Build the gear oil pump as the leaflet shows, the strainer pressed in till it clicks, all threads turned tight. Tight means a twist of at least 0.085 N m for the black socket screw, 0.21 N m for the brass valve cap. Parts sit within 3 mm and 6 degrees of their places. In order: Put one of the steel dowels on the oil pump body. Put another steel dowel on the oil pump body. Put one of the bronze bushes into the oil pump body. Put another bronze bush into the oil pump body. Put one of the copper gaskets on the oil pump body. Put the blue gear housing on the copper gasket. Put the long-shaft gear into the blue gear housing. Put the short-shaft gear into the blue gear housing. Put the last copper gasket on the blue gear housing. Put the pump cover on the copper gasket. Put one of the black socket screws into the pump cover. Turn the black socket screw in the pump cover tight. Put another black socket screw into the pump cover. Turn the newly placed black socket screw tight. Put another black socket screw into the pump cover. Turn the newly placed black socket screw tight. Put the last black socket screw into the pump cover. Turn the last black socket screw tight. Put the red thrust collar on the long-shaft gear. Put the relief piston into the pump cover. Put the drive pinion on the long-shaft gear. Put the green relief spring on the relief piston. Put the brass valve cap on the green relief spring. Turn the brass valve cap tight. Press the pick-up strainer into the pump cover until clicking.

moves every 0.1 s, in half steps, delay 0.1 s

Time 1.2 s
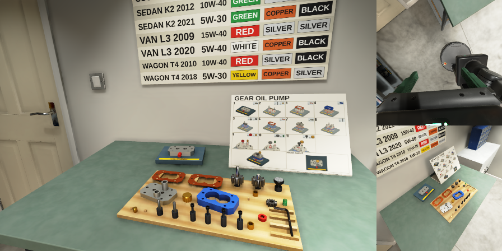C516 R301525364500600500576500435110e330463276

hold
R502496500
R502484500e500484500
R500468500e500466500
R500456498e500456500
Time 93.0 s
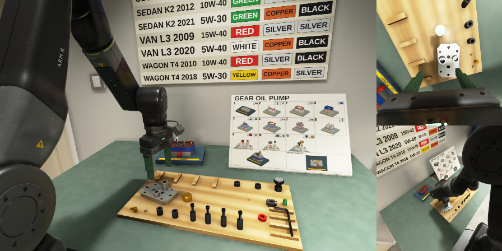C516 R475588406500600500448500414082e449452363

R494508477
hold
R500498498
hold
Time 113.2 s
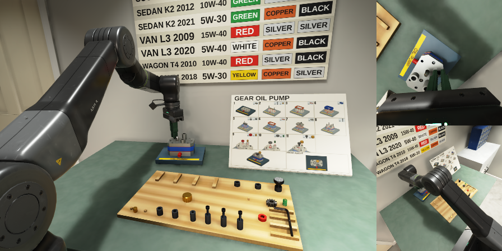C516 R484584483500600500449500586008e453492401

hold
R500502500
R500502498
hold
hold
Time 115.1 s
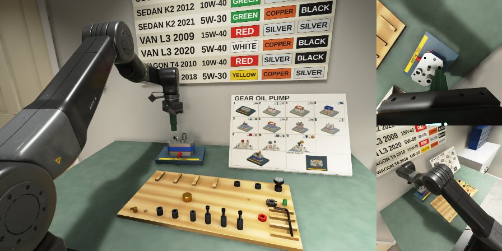C516 R484576483500600500449500586000e452489400

hold
hold
R498498498500498500500
R500498498500478500500
R500496498500454500500
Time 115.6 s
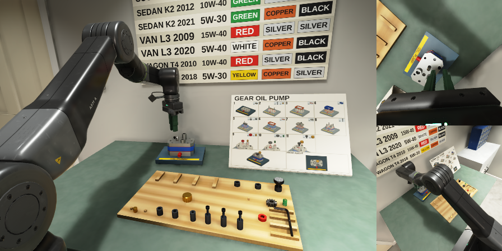C516 R483576483500600500447500585017e452489400

R500500498500440500500
R500504498502436500500
R500518498502444500500
R500532498500458500500
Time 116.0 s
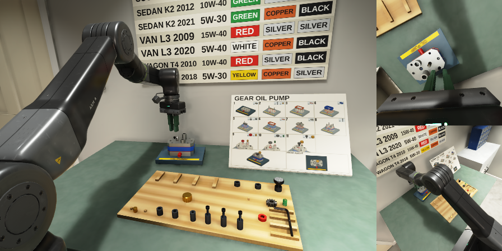C516 R484577483500600500416500554017e452489400

R500538498500478500500
R500530498500492500500
R500516496
hold
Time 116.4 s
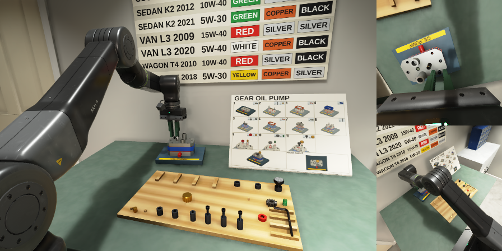C516 R484584483500600500409500541017e453492401

hold
hold
R498498500500502500483
hold
hold
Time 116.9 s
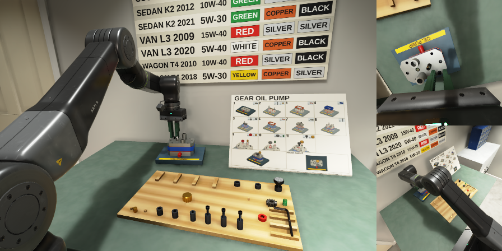C516 R484584483500600500409500542017e453493402

hold
hold
hold
hold
hold
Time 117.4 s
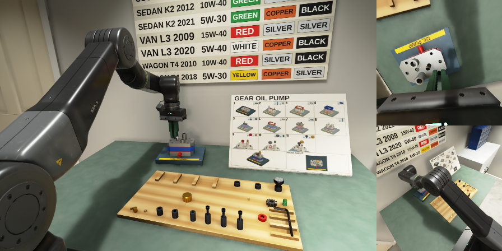C516 R483584483500600500409500542009e453493402

R500498496500546500500
R500498496500592500500
R500498496500608500500
R500498498500610500500
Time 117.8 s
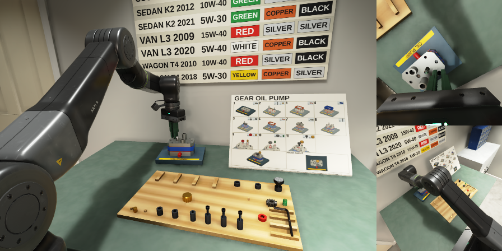C516 R484584483500600500435500576009e453493402

R500498498500612500500
R500498498500610500500
R500498498500610500500
R500498498500610500500
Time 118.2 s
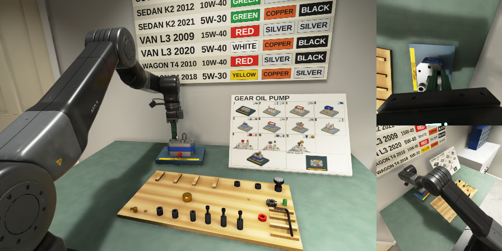C516 R484585483500600500512500599009e453493402

R500498498500610500500
R500498498500612500500
R500498498500612500500
R500498498500610500500
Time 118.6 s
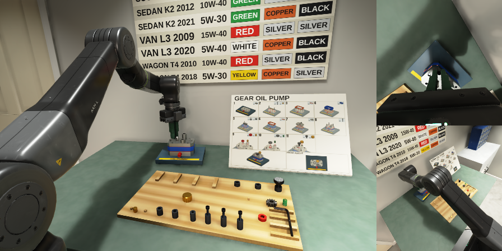C516 R483585483500600500582500557009e453492401

R500498498500610500500
R500498500500610500500
R502498500500610500500
R502498498500610500500
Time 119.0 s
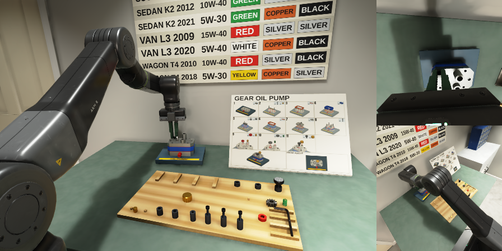C516 R483585483500600500598500479009e453492401

R502498498500612500500
R502498498500612500500
R502498498500610500500
R502498498500610500500
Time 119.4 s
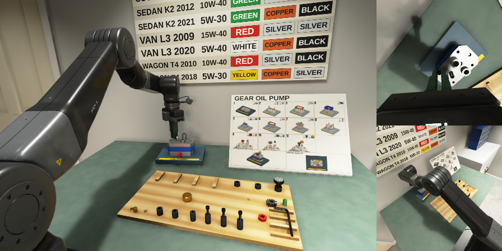C516 R483585483499600500550500413009e453493402

R502498498500610500500
R502498498500610500500
R502498498500612500500
R502498498498612500500
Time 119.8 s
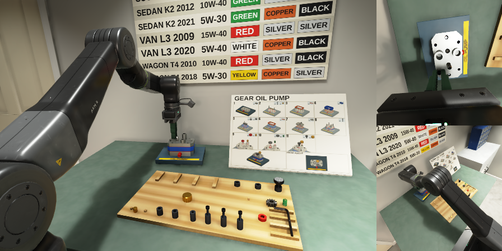C516 R483585483499600500470500405009e453493401

R502498498498610500500
R502498498500610498500
R502498496500610498500
R502498496500604500500
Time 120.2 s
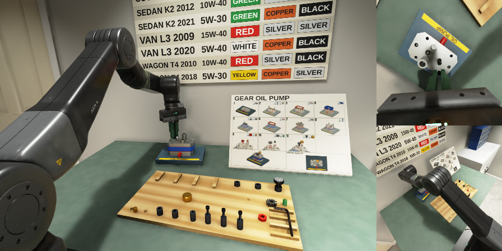C516 R483585483499600500409500458009e453493402

R502498496500566500500
hold
hold
hold
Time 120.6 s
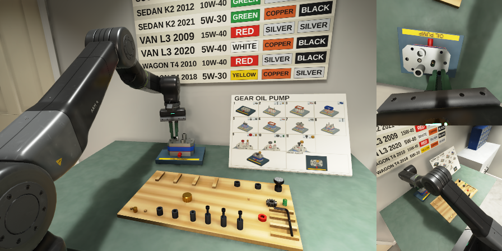C516 R483585483499600501400499496009e453492401

R502496496498500500510
R502496496498500500506
hold
hold
R498500498
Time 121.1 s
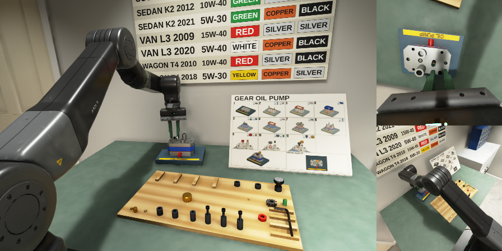C516 R484584483499600500400499496019e453493401

hold
R498500498502474500500
R500498498502430500500
R500498498500400500500
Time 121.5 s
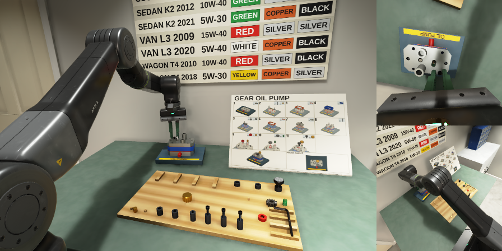C516 R484585483499600500401499489015e453493401

R500498498500390500500
R498498498502388500500
R498498498502388500500
R500498498500390500500
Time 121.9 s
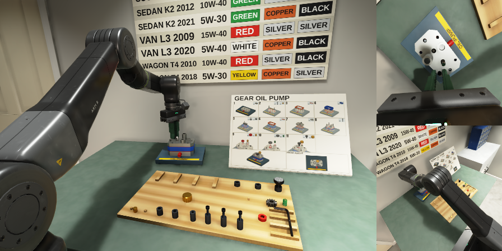C516 R484585483499600500438500422015e453493401

R500500498500390500500
R500500498502388500500
R500498498502388500500
R500496498500390500500
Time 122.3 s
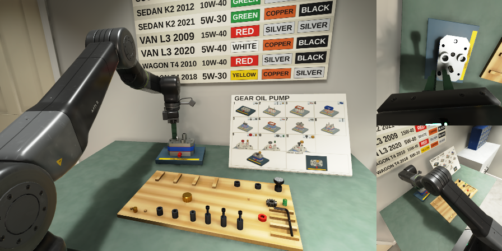C516 R484585483499600500516500401015e453493401

R500498498500390500500
R498500498500388500500
R498498498502388500500
R500498498502388500500
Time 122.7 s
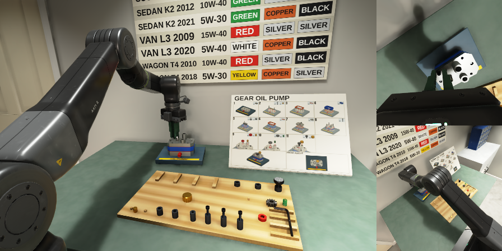C516 R484585483499600500584500446015e453493402

R500498498500390500500
R500498498500390498500
R500498498502388500500
R500498496502388500500
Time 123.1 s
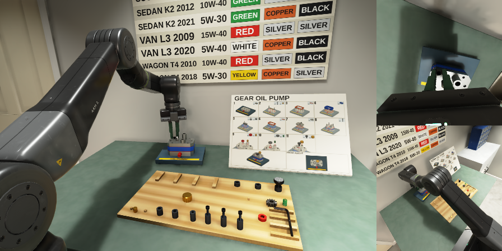C516 R484585483500600500597500526015e453493402

R500498498500390500500
R498498498500390498500
R498500498502388500500
R500498498502388500500
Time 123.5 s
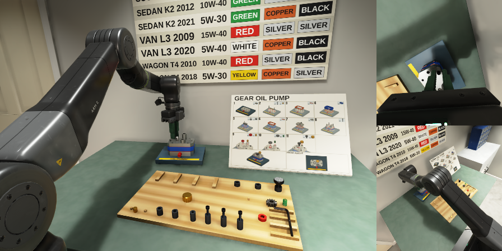C516 R484585483500600500546500589015e453493402

R500498498500388500500
R500498498500388500500
R500500498502390500500
R500498498502414500500
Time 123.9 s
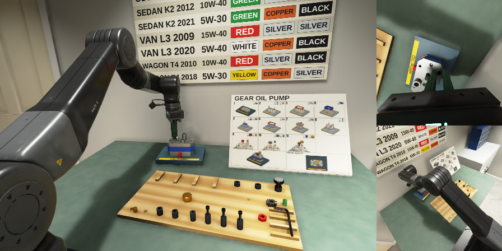C516 R484585483499600500464500593015e453493402

R498498498500458500500
hold
hold
hold
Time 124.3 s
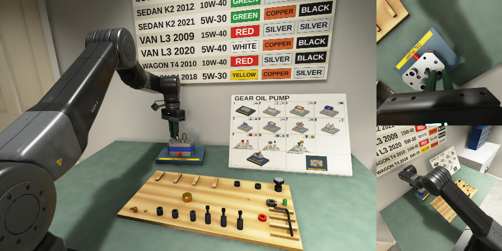C516 R484585483499600500432500573015e453493402

R500498498500500500485
hold
hold
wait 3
R500498496500526500500
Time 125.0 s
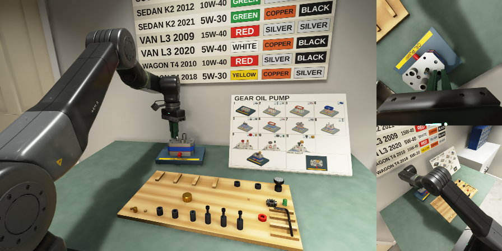C516 R484585483499600500431500573009e453493402

R500498496500570500500
R500498496500600500500
R500498498500610500500
R500498498500610500500
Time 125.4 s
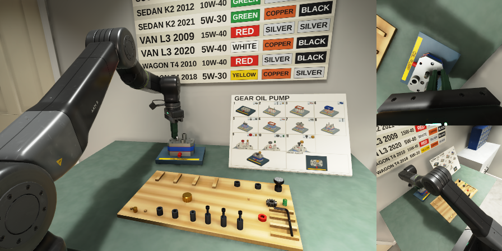C516 R484585483499600500469500595009e453493401

R500498498498610500500
R500498498498612500500
R500498498500612500500
R500498498500610500500
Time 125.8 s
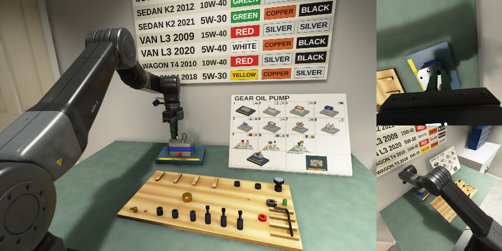C516 R484585483499600500550500587009e453493402

R500498498500610500500
R500498500500612500500
R500498500498612500500
R500498500500612500500
